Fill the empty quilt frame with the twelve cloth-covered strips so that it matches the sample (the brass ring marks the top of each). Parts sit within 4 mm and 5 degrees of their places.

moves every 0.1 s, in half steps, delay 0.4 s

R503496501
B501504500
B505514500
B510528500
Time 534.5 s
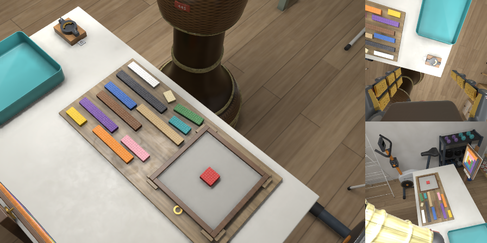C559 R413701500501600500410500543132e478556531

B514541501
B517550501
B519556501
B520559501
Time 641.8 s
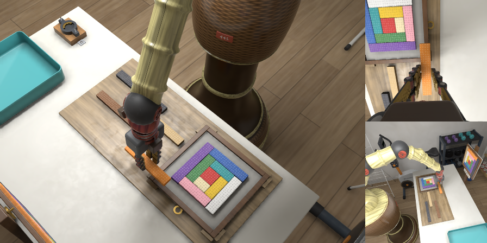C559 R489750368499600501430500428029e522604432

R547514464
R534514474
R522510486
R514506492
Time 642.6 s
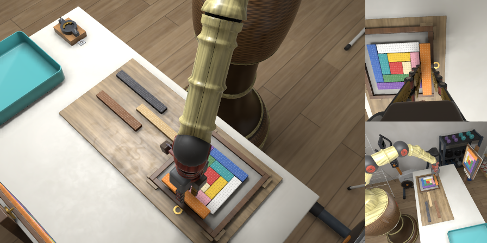C559 R512756349500600501431500428029e534614423

hold
hold
R497496503
R495496504
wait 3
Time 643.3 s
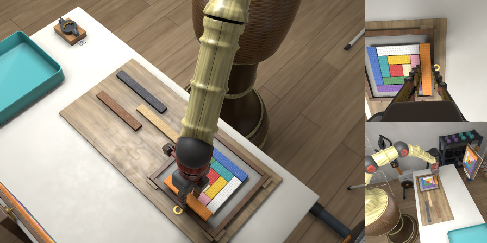C559 R513756348500600500431500428029e534614422

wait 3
R499502503
R499510503
R499514503
R499512503
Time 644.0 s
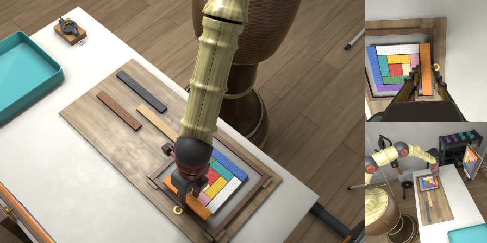C559 R512756349500600500431500428029e534614423

R502506505
R506502508
R506498508
R503496507
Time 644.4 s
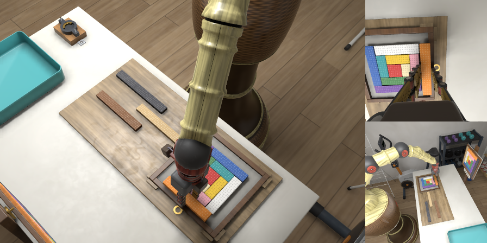C559 R512759349500600501431501428029e534616422

R500498504
R500500504
R499502503
hold
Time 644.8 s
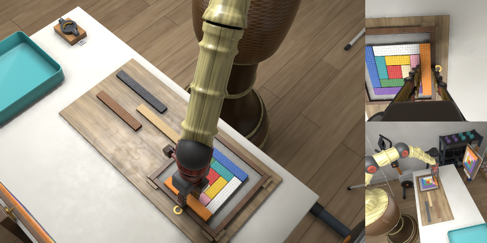C559 R513760349500600500431500428029e534616422

hold
hold
R500496504
hold
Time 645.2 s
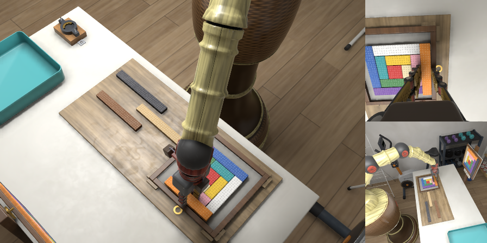C559 R513761350500600500431500428029e534617422

R499496503500502500510
hold
hold
hold
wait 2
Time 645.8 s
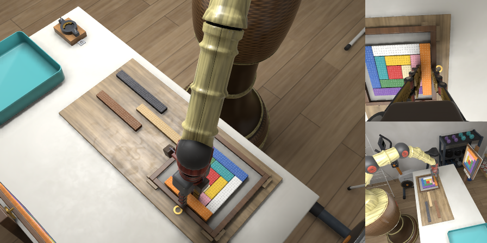C559 R513761350500600500430500428029e534617422

hold
hold
R499488503
R499476507
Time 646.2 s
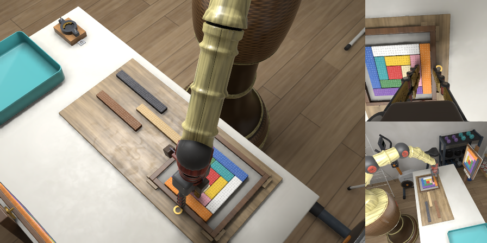C559 R513761350500600501430500428039e534617422

R494462520
R487456541
R476460570
R469470593
R463482608
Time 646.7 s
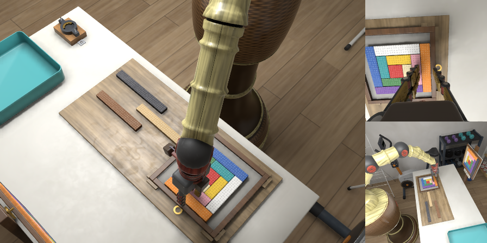C559 R513757351500600500430500428039e534613423

R461486609
R462494611
R463498610
R463504608
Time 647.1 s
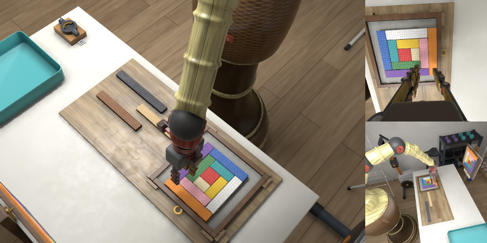C559 R507751368500600500430500428039e530600432

R464508606
R468514595
R473516582
R478516564
